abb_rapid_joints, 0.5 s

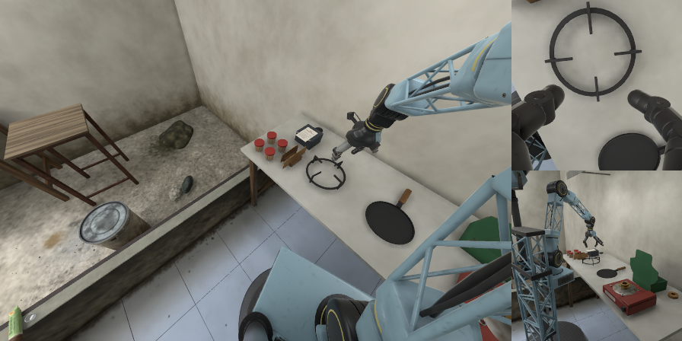R joints -25 13 -14 115 12 43 44, 628 149 214, 15 12 -98, 75 -66 4, 73, tips 0 -49 176, 30 125 157, 0 47 178, -30 122 159. Torso joints 432. Base. Camera 4 240 757, 52 30 -80, 50 -87 0
MoveAbsJ [-25.2,12.5,-14.3,115.5,11.9,43.0,44.2], vmax, fine, tool0;
g_MoveTo 72.8;
Set_thumb [0.0,-49.5,176.0];
Set_index [30.3,124.8,156.9];
Set_middle [0.0,46.6,178.0];
Set_ring [-30.3,122.1,159.4];
Set_torso [432.1];
Set_base [0.0,0.0,0.0];

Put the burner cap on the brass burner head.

MoveAbsJ [-28.6,26.8,-14.2,96.9,11.0,44.4,69.6], vmax, fine, tool0;
g_MoveTo 72.3;
Set_thumb [0.0,-49.2,176.1];
Set_index [30.3,124.6,157.1];
Set_middle [0.0,47.1,177.4];
Set_ring [-30.3,125.5,156.4];
Set_base [-0.1,0.0,0.0];
